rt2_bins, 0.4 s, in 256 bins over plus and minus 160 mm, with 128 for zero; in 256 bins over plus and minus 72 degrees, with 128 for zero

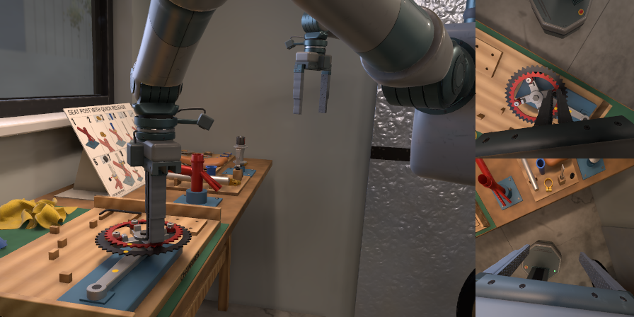R 510 -113 1087, 0 0 -100, 0 -100 0, 128. L 381 553 896, 0 0 -100, -94 35 0, 10. Camera -173 958 1158, 66 -73 -18, -73 -68 4

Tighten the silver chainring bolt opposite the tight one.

0 128 128 128 128 128 128 0 127 128 129 128 128 74 204
